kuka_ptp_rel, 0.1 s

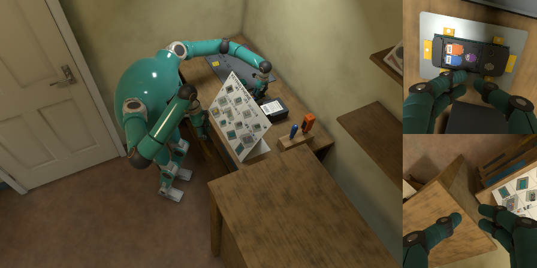R joints 102 79 -41 111 109 -113 -42, 391 -256 1236, 26 2 -97, -23 97 -4, 22, tips 0 -20 145, 12 19 146, -12 19 147. L joints 58 62 -41 83 -106 95 82, 513 365 876, -1 1 -100, 58 81 0, 8, tips 0 13 145, 12 -12 147, -12 -12 147. Torso joints 475. Base. Camera 669 -943 2275, -23 53 -82, 93 35 -3

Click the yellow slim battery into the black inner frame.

R: PTP_REL {A1 0.06, A2 -0.01, A3 0.02, A4 0.08, A5 0.06, A6 -0.02, A7 0.11}
R: GRIP(22.2)
L: PTP_REL {A1 -0.93, A2 1.97, A3 0.86, A4 2.35, A5 1.09, A6 0.42, A7 0.47}
L: GRIP(12.8)
L: SET_thumb({thumb_x 0.0, thumb_y 3.9, thumb_z 0.1})
L: SET_index({index_x 0.0, index_y -3.9, index_z 0.0})
L: SET_middle({middle_x 0.0, middle_y -3.9, middle_z 0.0})
